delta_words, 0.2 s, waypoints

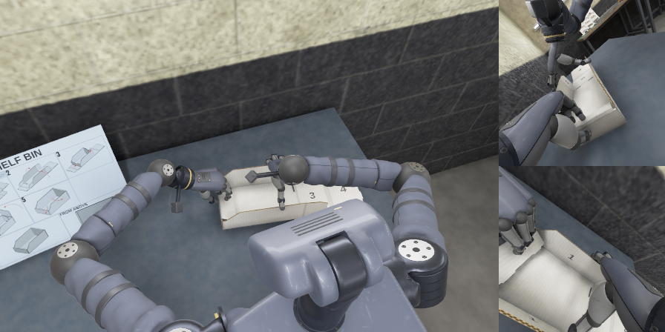R 77 994 653, 1 99 -10, -17 10 98, 96, tips 15 -37 105, 21 130 107, 4 131 108, -12 131 104, -31 125 83. L -83 1015 627, 23 97 6, -95 24 -22, 8, tips 15 -30 124, 16 -61 124, 6 -44 74, -10 -40 66, -21 -39 60. Camera 1069, 0 80 59, 100 0 0

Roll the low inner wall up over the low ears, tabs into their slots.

R right 1 down 10 away 1 tipaway 1t501510508i501497503m500500500r500500500l500501500 L down 17 away 1 tipnear 3 tipleft 8 close 6t500494498i500502500m500500498r500500498l500500498
